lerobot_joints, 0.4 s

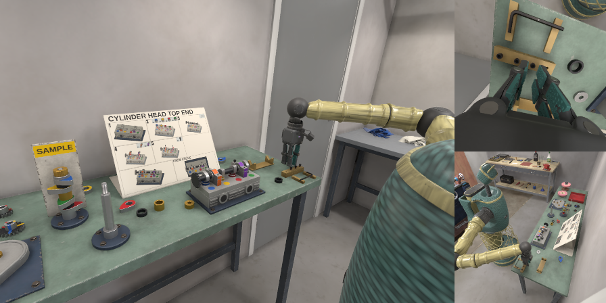R joints 117 70 68 111 100 90 -139, 659 -421 61, 1 1 -100, 3 100 1, 19. Torso joints 534. Base. Camera 90 432 456, 71 -61 -35, -64 -77 5
{"j1.pos": 117.0, "j2.pos": 70.0, "j3.pos": 68.0, "j4.pos": 111.1, "j5.pos": 99.6, "j6.pos": 89.6, "j7.pos": -138.8, "grip.pos": 17, "t1.pos": 534.5, "forward.pos": 0.0, "left.pos": 0.0, "turn_left.pos": 0.0}

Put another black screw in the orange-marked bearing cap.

{"j1.pos": 116.3, "j2.pos": 70.1, "j3.pos": 67.5, "j4.pos": 111.3, "j5.pos": 99.0, "j6.pos": 88.6, "j7.pos": -138.7, "grip.pos": 17, "t1.pos": 534.5, "forward.pos": 0.1, "left.pos": 0.0, "turn_left.pos": 0.0}
